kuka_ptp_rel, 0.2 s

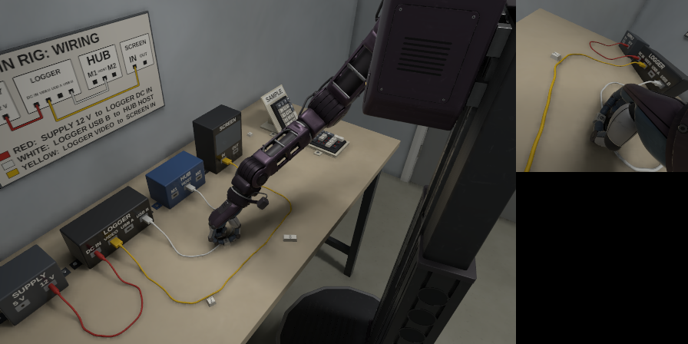R joints 28 6 -74 67 28 -32 25, 382 143 1, -16 18 -97, 73 68 0, 6, tips 14 24 90, 15 50 92, 5 36 60, -9 34 54, -18 33 49. Torso joints 835. Base. Camera 74 677 730, 29 -72 -63, -92 -38 0

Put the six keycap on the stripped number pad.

PTP_REL {A1 0.11, A2 4.08, A3 1.07, A4 9.51, A5 -0.32, A6 -5.62, A7 1.43}
GRIP(4.8)
